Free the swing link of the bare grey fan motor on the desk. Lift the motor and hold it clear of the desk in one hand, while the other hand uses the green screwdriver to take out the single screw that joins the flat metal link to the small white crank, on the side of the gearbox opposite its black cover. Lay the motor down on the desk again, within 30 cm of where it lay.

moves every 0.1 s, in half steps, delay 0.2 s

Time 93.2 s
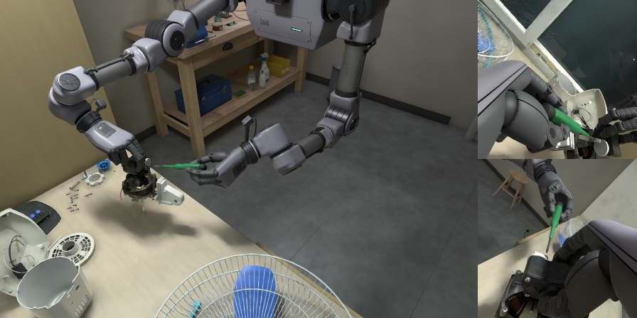C540 R421631411517598491590480461037t516516624i522566626m505569625r488543555l472540551e442571478 L462629404404518522519483597007t514466624i521442626m505447625r488457556l472459550e574637466

Ri500486496
Ri500486496
Ri500486495 Lt505483494m500502500
Ri500486495
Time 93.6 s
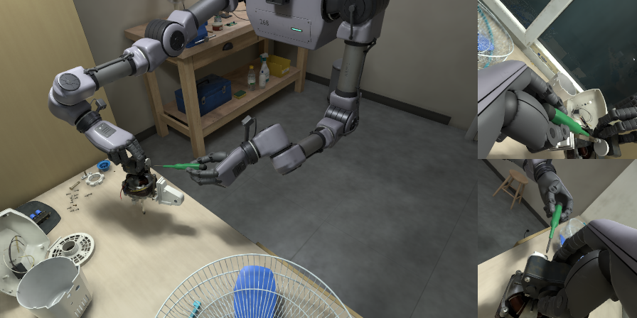C540 R421631411517598491590480461037t516516624i522566626m505569625r488543555l472540551e442571478 L462629404404518522519483597007t514466624i521442626m505447625r488457556l472459550e574637466

Ri500486495
Ri500486496
Ri500486496
Ri500486496
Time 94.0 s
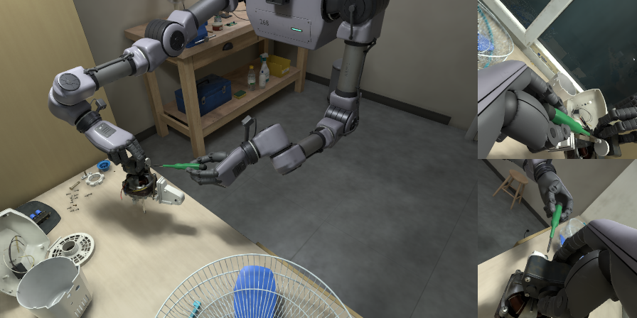C540 R421631411517598491590480461037t516516624i522566625m505569625r488543555l472540551e442571478 L462629404404518522519483597006t515466624i521442626m505447625r488457556l472459550e574637466

Ri500486496
Ri500486496
Ri500486496
Ri500486495
